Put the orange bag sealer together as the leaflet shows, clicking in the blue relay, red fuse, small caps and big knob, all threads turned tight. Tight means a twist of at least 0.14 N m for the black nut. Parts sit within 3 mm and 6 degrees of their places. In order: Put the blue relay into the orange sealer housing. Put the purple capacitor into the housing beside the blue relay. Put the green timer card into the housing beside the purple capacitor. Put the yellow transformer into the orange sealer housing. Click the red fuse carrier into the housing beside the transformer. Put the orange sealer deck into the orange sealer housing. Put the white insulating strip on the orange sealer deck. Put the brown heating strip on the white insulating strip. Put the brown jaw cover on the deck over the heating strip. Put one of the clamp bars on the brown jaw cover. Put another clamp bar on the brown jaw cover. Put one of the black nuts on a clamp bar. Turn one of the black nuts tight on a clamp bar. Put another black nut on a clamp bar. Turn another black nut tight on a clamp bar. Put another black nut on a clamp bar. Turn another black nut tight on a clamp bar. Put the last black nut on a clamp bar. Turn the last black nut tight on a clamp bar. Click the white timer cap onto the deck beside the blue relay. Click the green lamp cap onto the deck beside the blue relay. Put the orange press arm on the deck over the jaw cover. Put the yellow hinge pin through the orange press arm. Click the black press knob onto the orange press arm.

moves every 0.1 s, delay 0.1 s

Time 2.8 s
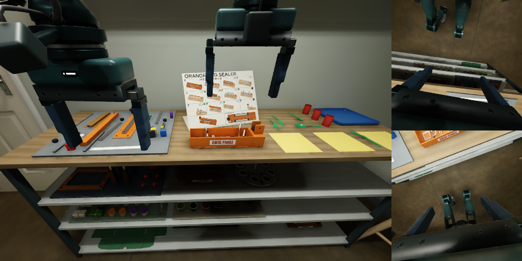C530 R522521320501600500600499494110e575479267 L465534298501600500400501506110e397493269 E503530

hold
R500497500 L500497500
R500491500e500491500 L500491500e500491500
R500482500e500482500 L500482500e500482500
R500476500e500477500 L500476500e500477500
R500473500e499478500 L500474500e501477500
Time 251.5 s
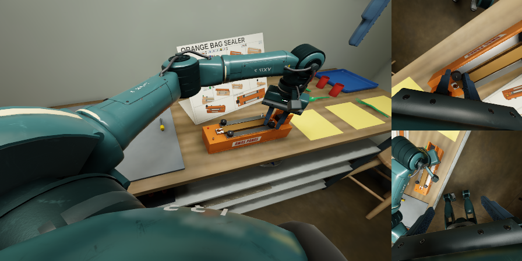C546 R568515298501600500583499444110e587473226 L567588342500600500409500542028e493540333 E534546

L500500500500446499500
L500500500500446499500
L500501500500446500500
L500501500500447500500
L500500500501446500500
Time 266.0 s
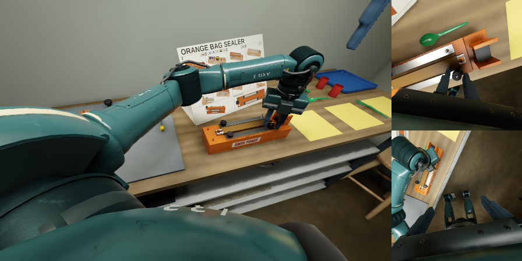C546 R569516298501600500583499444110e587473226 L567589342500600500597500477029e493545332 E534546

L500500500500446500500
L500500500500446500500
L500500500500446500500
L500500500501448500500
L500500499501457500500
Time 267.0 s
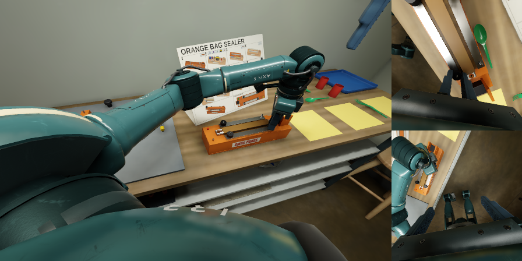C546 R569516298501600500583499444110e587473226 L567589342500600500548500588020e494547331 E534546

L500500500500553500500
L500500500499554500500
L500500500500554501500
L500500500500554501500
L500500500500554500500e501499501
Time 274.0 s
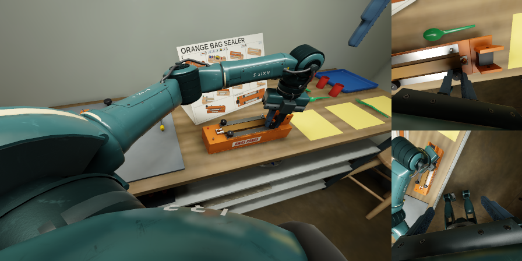C546 R568515298501600500583499444110e587473226 L567588342500600500597500475020e493544332 E534546

L500500500500554501500
L500500500500554500500
L500500500499554500500
L500500500499554500500
L500500500500554500500
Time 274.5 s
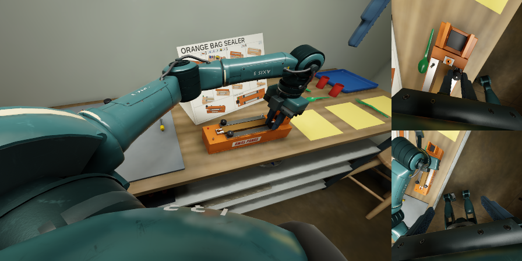C546 R568515298501600500583499444110e587473226 L567588342500600500533500406020e493542333 E534546

L500500500500554500500
L500500500500554500500
L500500500500554500500
L500500500500554500500
L500500500500554500500
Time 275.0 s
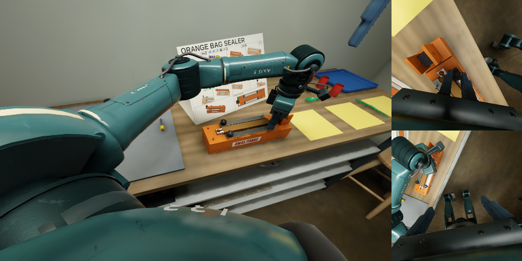C546 R569515298501600500583499444110e587473226 L567588342500600500440500420020e492541333 E534546

L500500500500554501500
L500500500500554501500
L500500500500553500500
L500500500500554500500
L500499500500554500500e500503500
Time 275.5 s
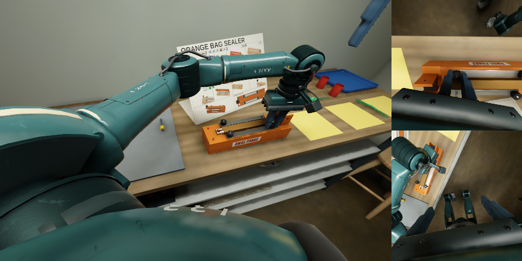C546 R569515298501600500583499444110e587473226 L567588342500600500400500505020e492539333 E534546

L500499500500554501500
L500499500500552501500
L500499500500543500500
L500499500500532500500
L500499500500517500500
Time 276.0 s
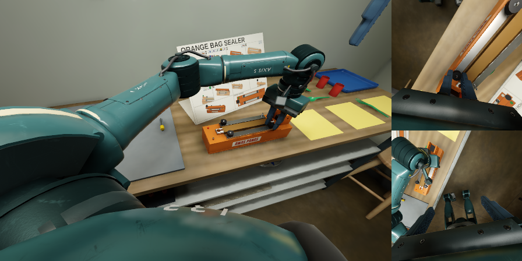C546 R569515298501600500583499444110e587473226 L567588342500600500444500583020e492539333 E534546

hold
hold
hold
hold
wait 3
L500498500500489500510
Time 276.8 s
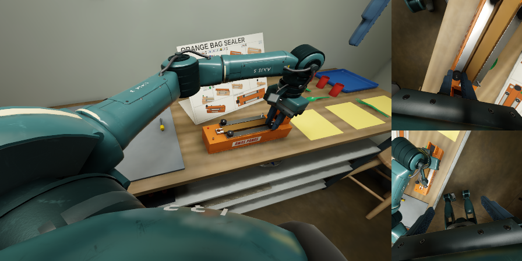C546 R568515298501600500583499444110e587473226 L567588342500600500457500590020e492539333 E534546

L500498500500477500509
L500498500500463500500
L500500500500453500500
L500501500500447500500
L500501500500446500500
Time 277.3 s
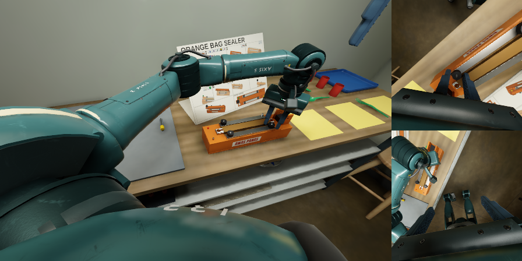C546 R568515298501600500583499444110e587473226 L567587342500600500414500551029e492539333 E534546

L500501500500446500500
L500500500500446500500
L500500500501446500500
L500500500501446500500
L500500499500446499500
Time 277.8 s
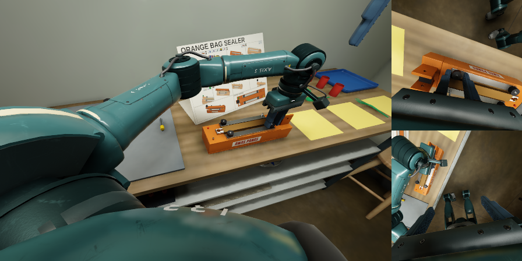C546 R569515298501600500583499444110e587473226 L567587342499600500410500457029e493540333 E534546

L500500500500446499500
L500500500500446500500
L500500500500446500500
L500500500501446500500
L499500501501446500500
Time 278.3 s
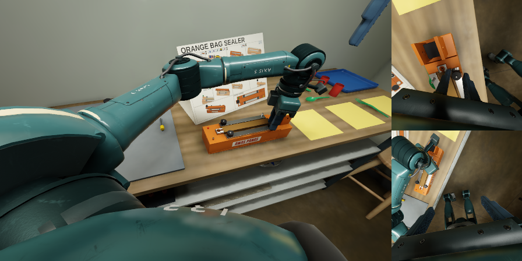C546 R569515298501600500583499444110e587473226 L567587342500600500476500403029e493541333 E534546

L500500500500447500500
L500500500500446499500
L500500500500446500500
L500500500500446500500e500505499
L500500500500446500500
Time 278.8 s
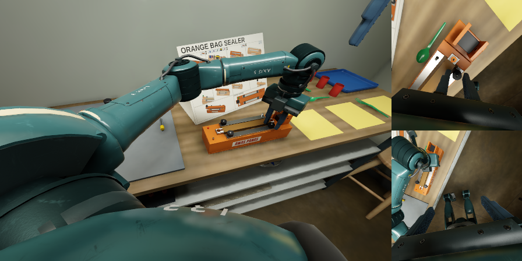C546 R569515298501600500583499444110e587473226 L567587342500600500575500433029e493542333 E534546

L500500500501446500500
L500500500501446500500
L500500499500446500500
L500500500500446500500
L500500500500446500500
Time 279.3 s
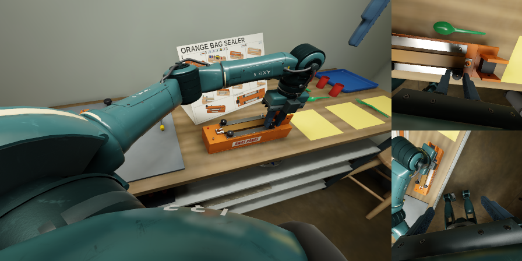C546 R568515298501600500583499444110e587473226 L567587342500600500597500525029e493544332 E534546

L500500500500446500500
L500500500500448500500
L500500500501458500500e501507498
L501500500501471500485
L501500500500494500500
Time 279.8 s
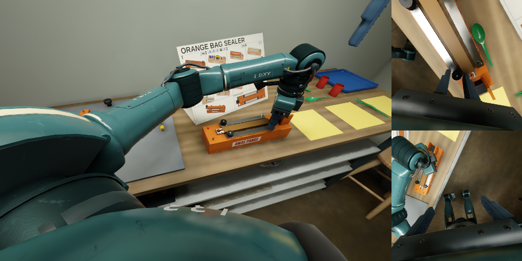C546 R568515298501600500583499444110e587473226 L567588342500600500543500590029e493546332 E534546

L500500500500517500500
L499500500500537500500
L500500500500549500500
L500500500499554500500
L500500500500555500500
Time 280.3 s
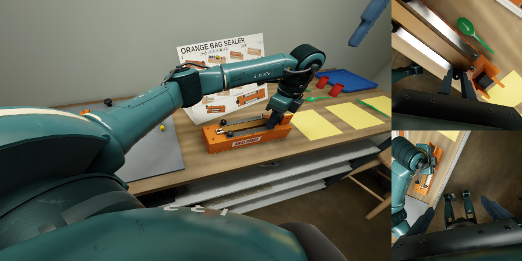C546 R569515298501600500583499444110e587473226 L567588342500600500582500558020e493546332 E534546

L500500500500555500500
L500500500500554501500
L500500501500554501500
L500500500500555500500
L500500500500555500500
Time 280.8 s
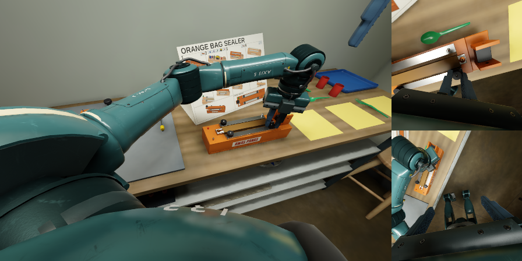C546 R569515298501600500583499444110e587473226 L567588342500600500593500463020e493544332 E534546

L500500500500555500500
L500500500500555500500
L500500500500555500500
L500500500500555500500
L500500500500555501500
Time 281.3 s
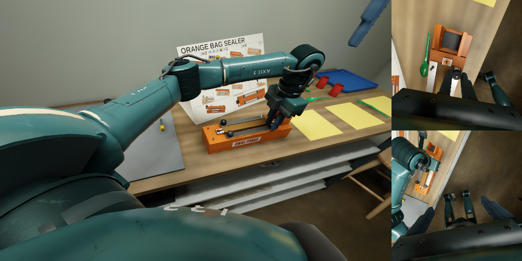C546 R569515298501600500583499444110e587473226 L567588342500600500529500404020e492542333 E534546

L500500500500555501500
L500500500499553500500
L500500500500493500500
hold
hold
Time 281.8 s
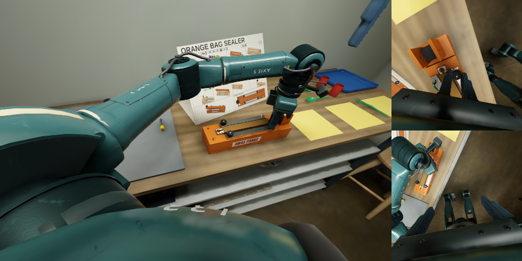C546 R569515298501600500583499444110e587473226 L567588342500600500473500404020e492541333 E534546

hold
hold
L500500500500508500490
L500500500500516500500
L500500500500520500500
L500500500500519500500
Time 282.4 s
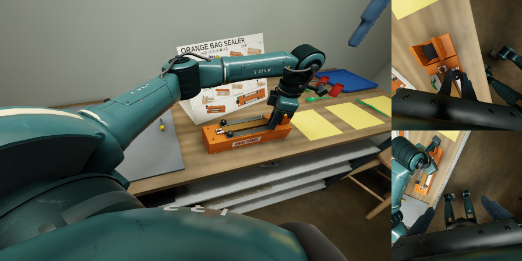C546 R568515298501600500583499444110e587473226 L567588342500600501466500406019e492541333 E534546

L500500500500513500500
hold
hold
hold
hold
hold
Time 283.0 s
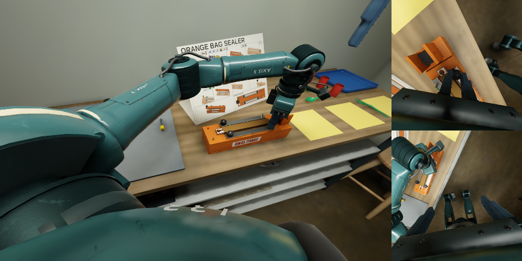C546 R569515298501600500583499444110e587473226 L567588342500600501450500413019e492540333 E534546

L500501500
hold
hold
L500501500500501500510
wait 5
L499484500500499500500
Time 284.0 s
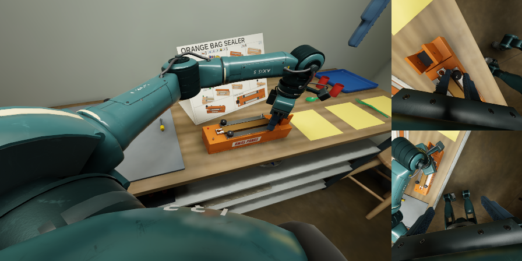C546 R569515298501600500583499444110e587473226 L567588342500600501449500414029e492540333 E534546

L495470499
L478470497500497500500
L460480496500495500507
L448490496500494500500
L445497495500494500500e447500516
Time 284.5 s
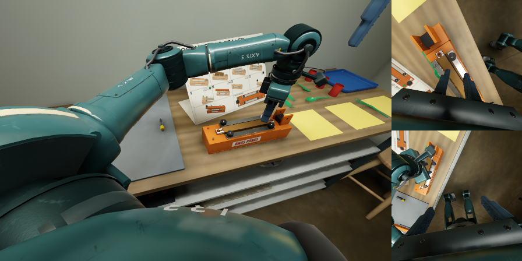C546 R569515298501600500583499444110e587473226 L555577341500600501454501411036e484536337 E534546

L444501494499494501500e445497511
L444501494499494501500e446498507
L443501493499493501500e445499502
L444502493499493501500
L444501494499494501500
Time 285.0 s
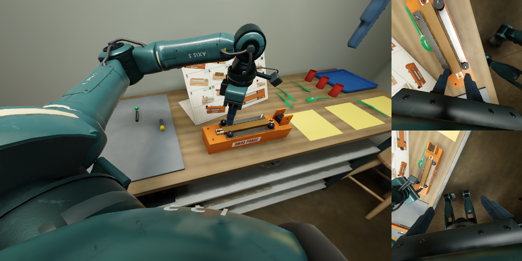C546 R569515298501600500583499444110e587473226 L526577337500600501464501407036e455536342 E534546

L444501494499494500500
L444502494500494500500
L444503494500494501500
L445503494499494501500
L445503494499494501500
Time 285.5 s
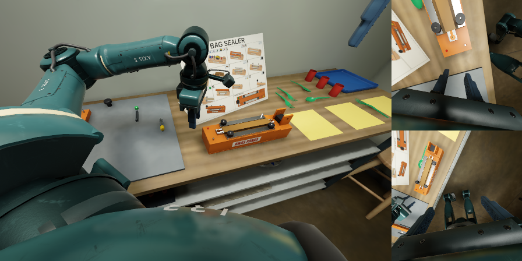C546 R569515298501600500583499444110e587473226 L497578334500600501475501403036e426537335 E534546

L444504494499494501500
L445505494499494500500
L445505494500494500500
L445505494500494501500
L445505494500494501500
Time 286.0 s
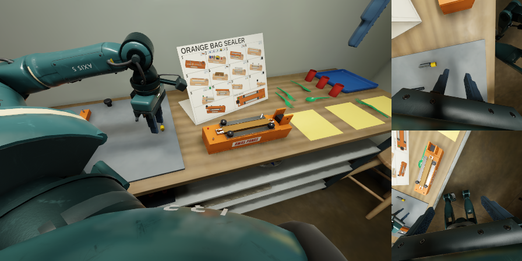C546 R569515298501600500583499444110e587473226 L468580331500600501485501401036e398536315 E534546

L445505494500494501500
L446505494499494500500
L445505494499494500500e480495440
L445505495500493500500e486498442
L445505495500493501500
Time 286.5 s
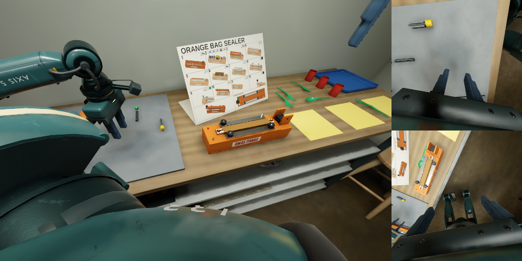C546 R569515298501600500583499444110e587473226 L439583328500600500496500400036e381532284 E534546

L446505495500494501500
L446505494500494501500
L445504494500494500500e501499459
L445504495500494500500e502503466
L445505495500494501500e503502473
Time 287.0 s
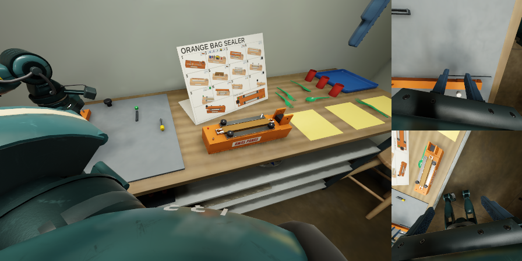C546 R568515298501600500583499444110e587473226 L410585325501600500508500400036e379530258 E534546

L446505495500494501500e503502479
L446505494500494500500
L446505495500494500500
L445505495500494501500
L445504495500494501500e500503499
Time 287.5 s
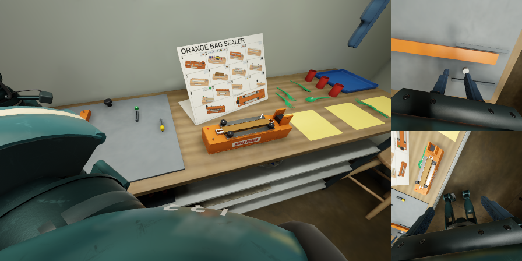C546 R569515298501600500583499444110e587473226 L381588322501600500519500402036e381532247 E534546

L445504494500494501500e499505503
L446505495500494501500e499502505
L447505496500494501500e498501510
L451504496500494500500e497502514
L461503496500496500500e498503511
